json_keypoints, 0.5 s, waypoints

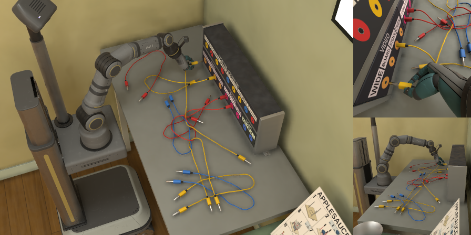R 591 147 64, 71 38 -59, -13 -76 -64, 3, tips 13 29 104, 13 52 105, 6 38 52. Base. Camera 3 -1335 1580, 20 61 -77, 94 -34 -2
{"arm": {"points": [505.7, 101.6, 135.3, 592.3, 156.1, 71.6, 589.4, 138.8, 57.0], "thumb": [13.0, 29.3, 104.1], "index": [13.0, 51.6, 105.4], "middle": [5.8, 37.9, 52.2]}, "base": [0.0, 0.0, 0.000]}

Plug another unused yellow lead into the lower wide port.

{"arm": {"points": [518.0, 102.7, 135.5, 604.9, 155.4, 70.9, 602.2, 140.2, 58.1], "thumb": [14.7, 35.8, 102.3], "index": [14.0, 43.8, 103.2], "middle": [5.8, 37.9, 52.1]}, "base": [-0.1, 0.0, 0.000]}
